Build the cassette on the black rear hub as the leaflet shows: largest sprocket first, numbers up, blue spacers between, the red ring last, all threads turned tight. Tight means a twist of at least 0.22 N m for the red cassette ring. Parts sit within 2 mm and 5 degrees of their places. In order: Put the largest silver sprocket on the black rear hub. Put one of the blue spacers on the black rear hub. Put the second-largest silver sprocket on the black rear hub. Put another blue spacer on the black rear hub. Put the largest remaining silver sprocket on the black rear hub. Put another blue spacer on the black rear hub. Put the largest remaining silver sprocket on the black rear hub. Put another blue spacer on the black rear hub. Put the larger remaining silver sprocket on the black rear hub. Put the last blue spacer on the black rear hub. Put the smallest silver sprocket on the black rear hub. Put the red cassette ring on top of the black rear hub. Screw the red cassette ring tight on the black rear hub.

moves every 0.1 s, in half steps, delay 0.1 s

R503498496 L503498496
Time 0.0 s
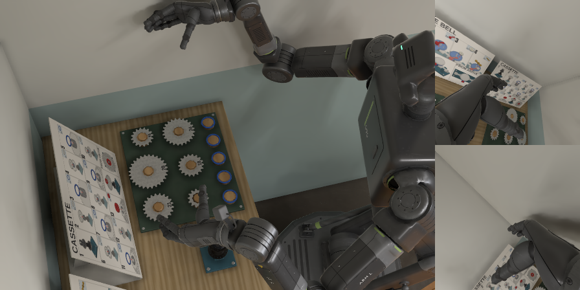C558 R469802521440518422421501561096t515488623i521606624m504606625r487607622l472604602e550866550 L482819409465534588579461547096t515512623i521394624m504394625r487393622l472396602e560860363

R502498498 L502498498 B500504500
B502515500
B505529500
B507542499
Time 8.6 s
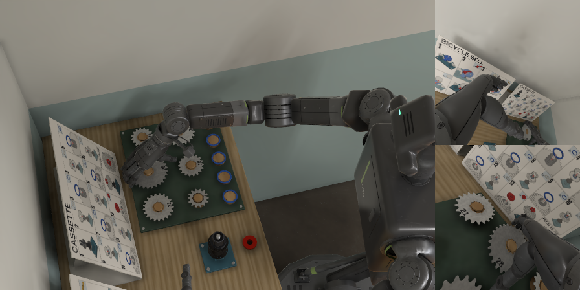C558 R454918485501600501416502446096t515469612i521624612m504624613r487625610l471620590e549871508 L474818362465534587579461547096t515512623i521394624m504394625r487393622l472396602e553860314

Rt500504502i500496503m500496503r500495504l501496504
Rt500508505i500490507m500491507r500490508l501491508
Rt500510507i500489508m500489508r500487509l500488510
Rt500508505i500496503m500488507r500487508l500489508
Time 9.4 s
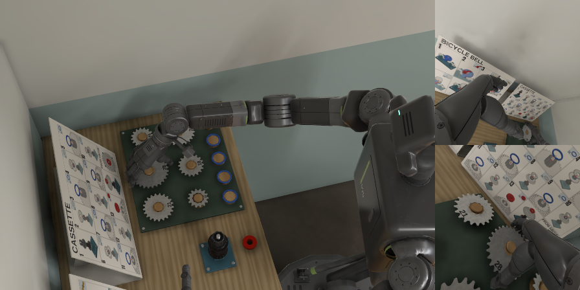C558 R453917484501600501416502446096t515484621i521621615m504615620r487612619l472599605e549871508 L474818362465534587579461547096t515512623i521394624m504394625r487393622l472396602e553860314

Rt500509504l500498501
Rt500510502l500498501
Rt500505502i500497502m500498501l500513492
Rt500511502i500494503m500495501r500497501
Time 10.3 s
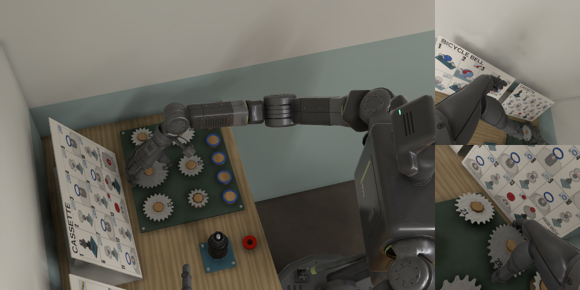C558 R454918485501600501416502446096t516491623i521617617m503615620r486613618l472610598e549871508 L474818362465534587579461547096t515512623i521394624m504394625r487393622l472396602e553860315

Rt498516503
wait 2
R501498496
R499494496
R499488496
R503480496
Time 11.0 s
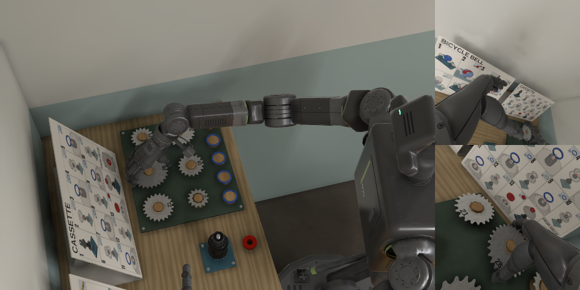C558 R453917484501600501416502446096t515490623i522616617m503615620r487613618l472610598e548871508 L474818362465534587579461547096t515512623i521394624m504394625r487393622l472396602e553860314

R505468495
R507458491
R515450480
R525448471t498516503i499496502m501494502r502495501
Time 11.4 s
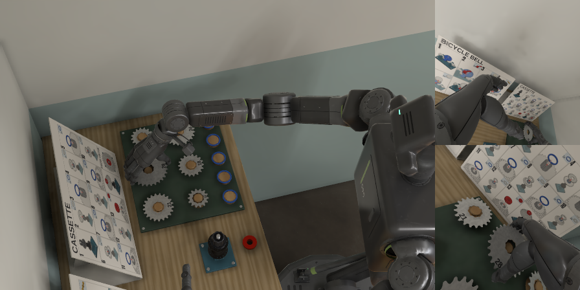C558 R454911484501600501416502446096t515490623i522616617m503615620r487613618l472610598e548869509 L474818362465534587579461547096t515512623i521394624m504394625r487393622l472396602e553860314

R537448457
R547450444
R555450430
R562450423
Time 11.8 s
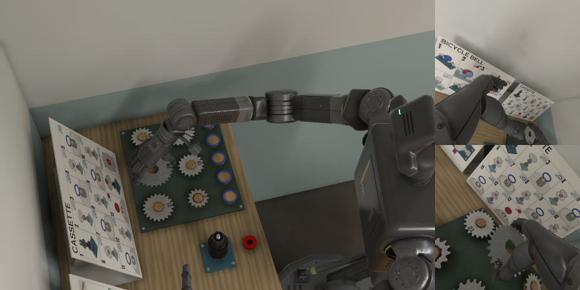C558 R460902476501600501416501446096t515490623i521617617m504615620r487613618l472610598e551871511 L474818362465534587579461547096t515512623i521394624m504394625r487393622l472396602e553860314

R565448417500498500500
R568448415e509502509
R570446414500498498500
R570446414500498498500
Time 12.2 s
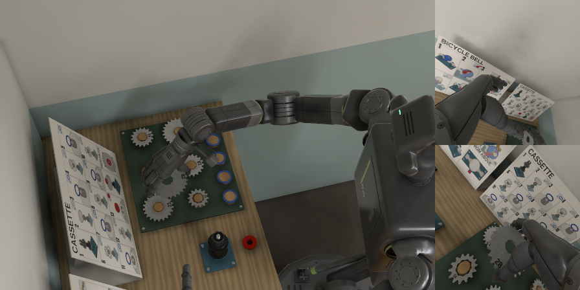C558 R473892461501600501416501445096t515490623i521617617m504615620r487613618l472610598e551872511 L474818362465534588579461547096t515512623i521394624m504394625r487393622l472396602e553860314

R571454410
R571462408500498498500
R573476406
R573486408
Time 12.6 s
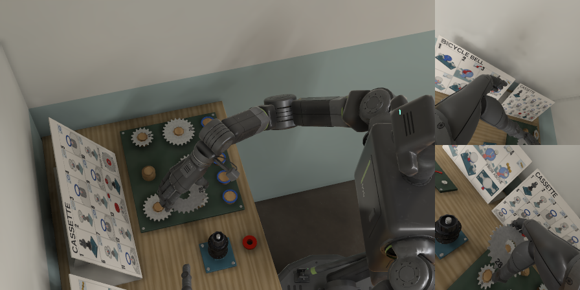C558 R486883445501600502417502445096t515490623i521617617m504615620r487613618l472610598e548873505 L474818362465534588579461547096t515512623i521394624m504394625r487393622l472396602e553860315

R572496412500498500500
R567500419
R558508428r501494502
R548514439
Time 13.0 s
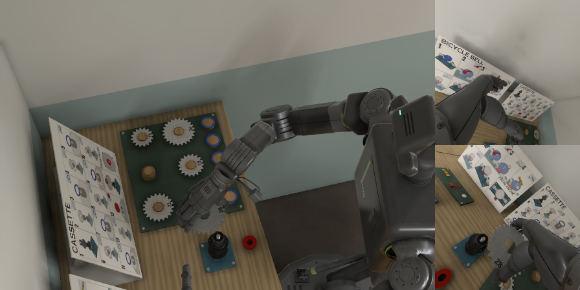C558 R499882429501600502417502444096t515490623i521617617m504615620r487613618l472610598e547876496 L474818362465534588579461547096t515512623i521394624m504394625r487393622l472396602e553860315

R538524451500498498500
R528532464
R517534478
R508530489
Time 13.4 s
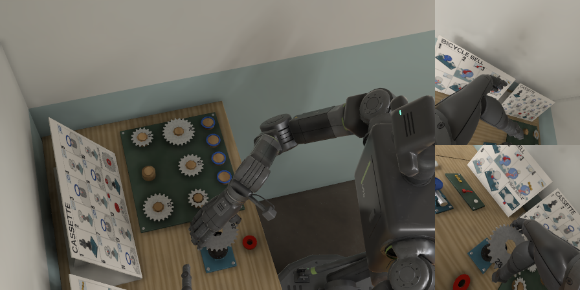C558 R505887421502600502418503443096t515490623i521617617m504615620r487613618l472610598e549879492 L474818362465534587579461547096t515512623i521394624m504394625r487393622l472396602e553860315

R503518496
hold
hold
R503502496
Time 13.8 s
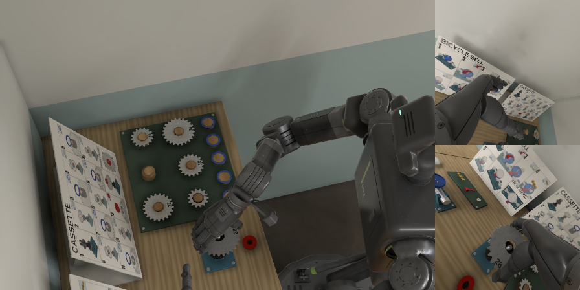C558 R506890420502600502418503443096t515490623i521617617m504615620r487613618l472610598e550880492 L474818362465534587579461547096t515512623i521394624m504394625r487393622l472396602e553860315

Rt498515503i499496501m500494501r502493503
hold
R503504496502500500500
R502506498
R502510498
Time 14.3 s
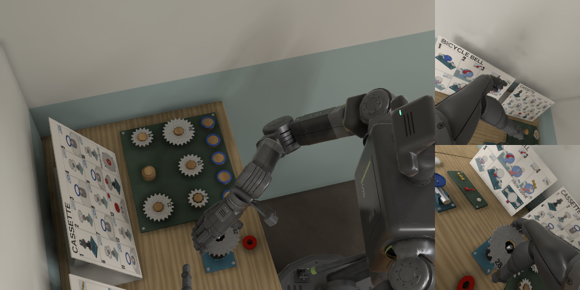C558 R506890420502600502418503443096t515490623i521616616m504614620r487613619l472610598e550881492 L474818362465534587579461547096t515512623i521394624m504394625r487393622l472396602e553860315

R502510498
hold
R503504496
R503504496
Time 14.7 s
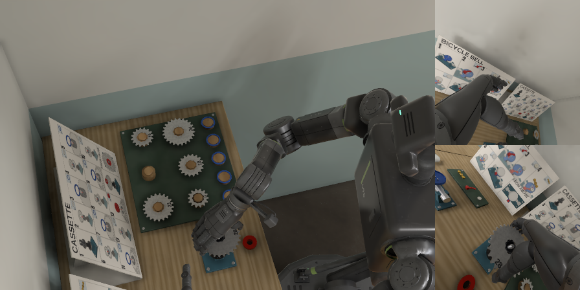C558 R506892420502600503418503443096t515490623i521616616m504614620r487613619l472610598e551881493 L474818362465534587579461547096t515512623i521394624m504394625r487393622l472396602e553860315

hold
R503504496
R503506496
hold
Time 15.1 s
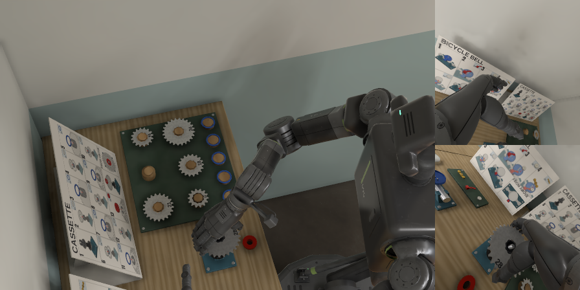C558 R506892420502600503418503443096t514490623i521616616m504614620r487613619l472610598e551881493 L474818362465534587579461547096t515512623i521394624m504394625r487393622l472396602e553860315

R502506498
Rt500516503i499497501m500495501r501493502
hold
R503500496
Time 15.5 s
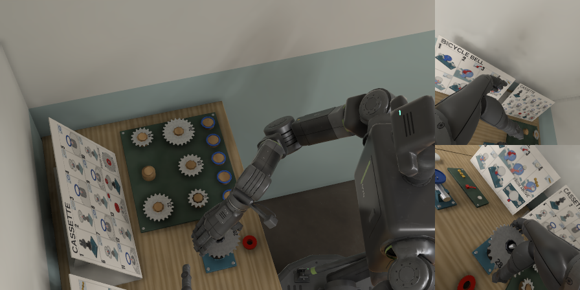C558 R506893420502600503418503443096t515490623i521616616m504615620r487613618l472610598e551882493 L474818362465534587579461547096t515512623i521394624m504394625r487393622l472396602e553860315

hold
hold
R503506496502500502500
R503514496
R503520496504500503500
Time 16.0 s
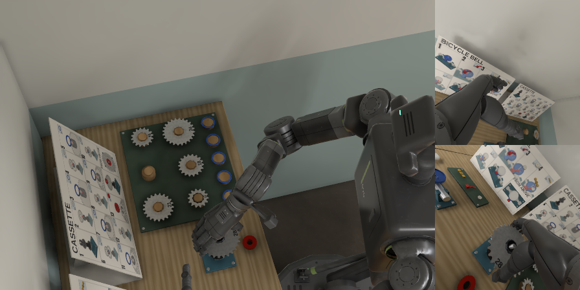C558 R506893420501600503418503443096t515491623i521616616m503615620r487613618l472610598e551882493 L474818362465534587579461547096t515512623i521394624m504394625r487393622l472396602e553860315

R503524496506500503500
R503522496
R503520496504500503500t499512503i500497502
R500514498t499505502i500499501m500498501r501497501
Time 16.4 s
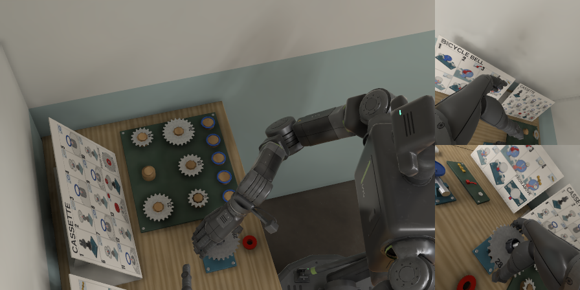C558 R506898420500600506418503443096t515490623i521617616m503615620r487613618l472610598e553883493 L474818362465534587579461547096t515512623i521394624m504394625r487393622l472396602e553860315

Rt500500499i500500499m500501500r500501500
Rt500500499i500501498m500501499r500501499l500501499
Rt500500499i500502498m500502498r500502499l500502498
Rt500498499i500503498m500502498r500502498l500503498
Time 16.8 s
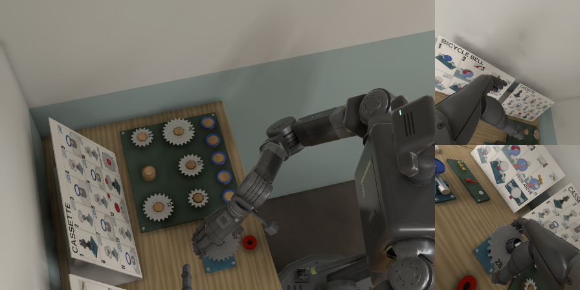C558 R506898420499600506418503443096t515488622i521618615m503616619r487615617l472611597e553883493 L474818362465534587579461547096t515512623i521394624m504394625r487393622l472396602e553860315

hold
Ri500500501m500501499
R503502496t499493497i500500501r501504497l500504497
Rt499491496m500501500
Rt498491496i500499501
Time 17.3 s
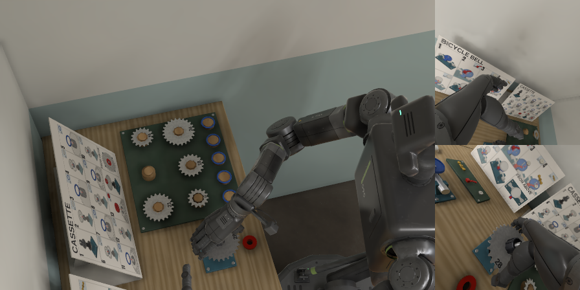C558 R506898420499600506418503443096t515482619i521620614m503618617r487619614l472616593e553883493 L474818362465534587579461547096t515512623i521394624m504394625r487393622l472396602e553860315

Rt498494497i500499502
hold
Rt501498499m501500500
Rt502499499
Rt502499499
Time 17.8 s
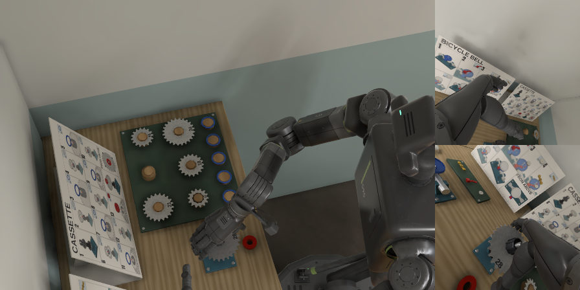C558 R506898420499600506418503443096t515475616i521619616m504619617r487620613l472617593e553883493 L474818362465534587579461547096t515512623i521394624m504394625r487393622l472396602e553860315

R500504498
hold
hold
hold
R500488498
